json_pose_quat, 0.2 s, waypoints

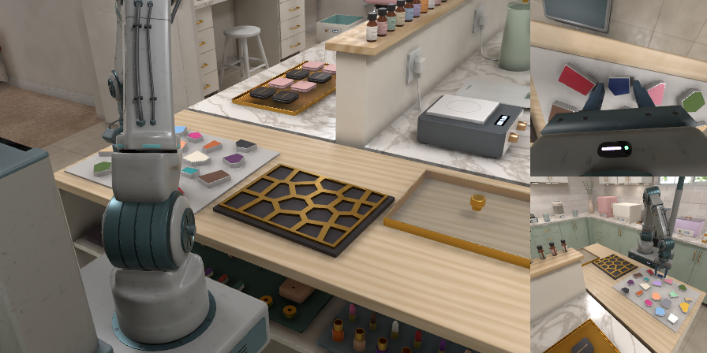R 341 327 30, 0 0 -100, -29 96 0, 52. Camera -381 -544 609, 71 53 -47, 57 -82 -5
{"arm": {"position": [0.341, 0.327, 0.030], "rotation": [0.002, 0.148, -0.989, -0.002], "gripper": 0.052}}

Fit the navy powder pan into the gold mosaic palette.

{"arm": {"position": [0.342, 0.327, 0.026], "rotation": [0.001, 0.148, -0.989, -0.006], "gripper": 0.012}}
